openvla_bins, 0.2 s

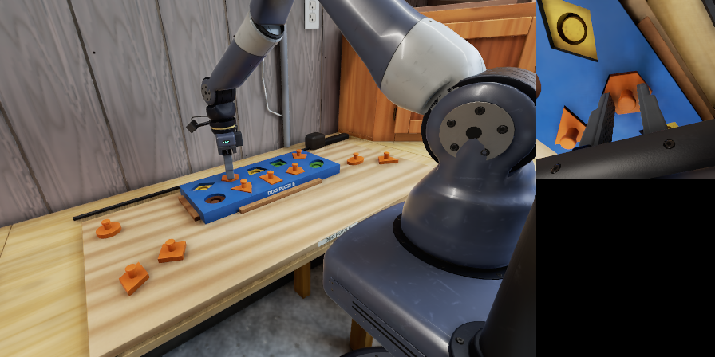R -109 -17 777, 6 90 42, -21 -40 89, 28. Base. Camera 372, -6 -90 -42

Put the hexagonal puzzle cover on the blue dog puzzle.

124 117 114 128 128 128 64 128 128 128
